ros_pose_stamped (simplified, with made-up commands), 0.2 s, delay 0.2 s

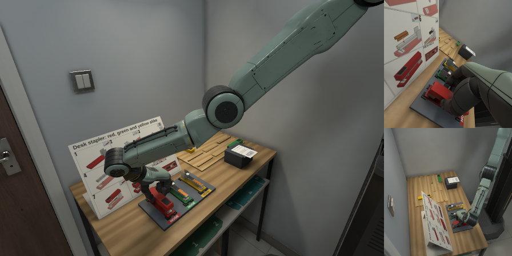R 487 330 843, 1 -3 -100, 1 -100 3, 25, tips 19 34 148, 30 78 150, 8 78 149, -13 52 67. Base. Camera -30 630 1383, 66 -63 -41, -70 -71 -2
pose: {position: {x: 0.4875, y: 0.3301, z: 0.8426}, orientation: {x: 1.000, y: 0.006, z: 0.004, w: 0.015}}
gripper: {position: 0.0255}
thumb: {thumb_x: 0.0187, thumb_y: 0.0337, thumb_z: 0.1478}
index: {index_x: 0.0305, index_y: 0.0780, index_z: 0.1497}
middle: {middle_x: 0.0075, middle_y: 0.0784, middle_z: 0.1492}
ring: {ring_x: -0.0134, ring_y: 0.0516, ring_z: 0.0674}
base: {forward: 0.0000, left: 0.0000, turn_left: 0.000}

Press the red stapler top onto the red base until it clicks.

pose: {position: {x: 0.4868, y: 0.3290, z: 0.8415}, orientation: {x: 1.000, y: 0.007, z: 0.001, w: 0.015}}
gripper: {position: 0.0279}
thumb: {thumb_x: 0.0188, thumb_y: 0.0327, thumb_z: 0.1478}
index: {index_x: 0.0304, index_y: 0.0795, index_z: 0.1497}
middle: {middle_x: 0.0073, middle_y: 0.0803, middle_z: 0.1495}
ring: {ring_x: -0.0133, ring_y: 0.0507, ring_z: 0.0679}
